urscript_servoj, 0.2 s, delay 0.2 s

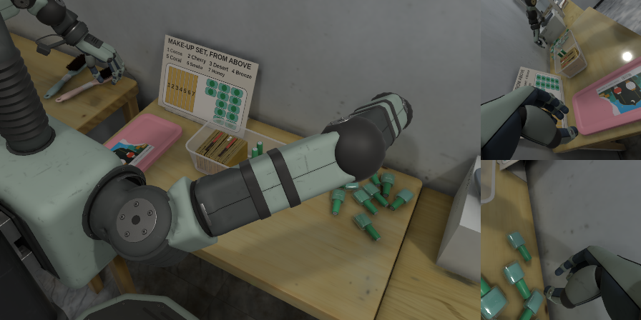R joints 119 42 32 71 16 -29 -84, 628 -328 94, 8 -6 -100, 75 66 2, 12, tips 13 22 104, 13 57 105, 6 37 63, -8 34 55. L joints 140 80 59 119 65 -28 -102, 399 281 175, 1 0 -100, -47 88 -1, 23, tips 12 -22 104, 18 -57 105, 4 -57 106, -11 -57 102. Torso joints 619. Base. Camera -146 -520 795, 57 41 -71, 57 -82 -1
servoj([2.0827, 0.7418, 0.5616, 1.2415, 0.2822, -0.5075, -1.4624]) # right
rq_move(216) # right
set_thumb([0.013, 0.022, 0.104]) # right
set_index([0.013, 0.057, 0.105]) # right
set_middle([0.006, 0.037, 0.063]) # right
set_ring([-0.008, 0.034, 0.055]) # right
servoj([2.4490, 1.3987, 1.0333, 2.0842, 1.1286, -0.4954, -1.7785]) # left
rq_move(183) # left
set_thumb([0.012, -0.022, 0.104]) # left
set_index([0.018, -0.057, 0.105]) # left
set_middle([0.004, -0.057, 0.106]) # left
set_ring([-0.011, -0.057, 0.102]) # left
set_torso([0.619])
set_base([0.000, 0.000, 0.0000])

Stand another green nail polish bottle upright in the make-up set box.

servoj([1.9938, 0.7305, 0.5810, 1.2436, 0.2934, -0.3303, -1.3235]) # right
set_thumb([0.013, 0.023, 0.104]) # right
set_middle([0.005, 0.037, 0.062]) # right
servoj([2.4499, 1.4000, 1.0336, 2.0853, 1.1297, -0.4958, -1.7785]) # left
rq_move(182) # left
set_thumb([0.013, -0.021, 0.104]) # left
set_ring([-0.011, -0.056, 0.102]) # left
set_base([0.000, 0.000, 0.0002])
